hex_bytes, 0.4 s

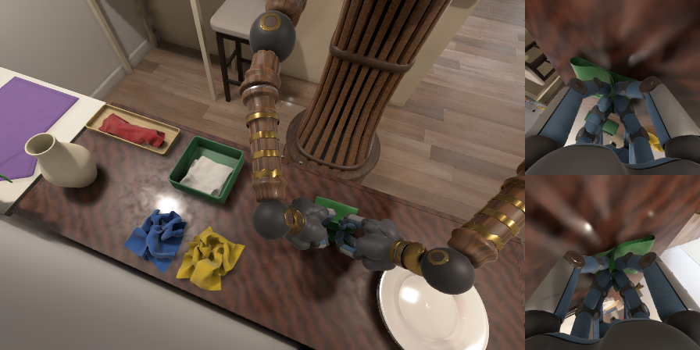R 182 712 212, 54 81 21, 75 -58 30, 16, tips 0 -18 177, 17 0 176, 0 17 176, -16 0 176. L 256 712 191, -34 81 48, 45 58 -68, 14, tips 0 17 177, 16 -1 176, -1 -16 176, -15 0 176. Base. Camera 745, 2 88 47, 100 -2 0

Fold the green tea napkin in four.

8088027D78577A67BFD9A8007EA80481380280C7F78198127EA8048137FB8077D57B37A4841D9080081680181E80C8017FF7DD8037E87FE807800800800
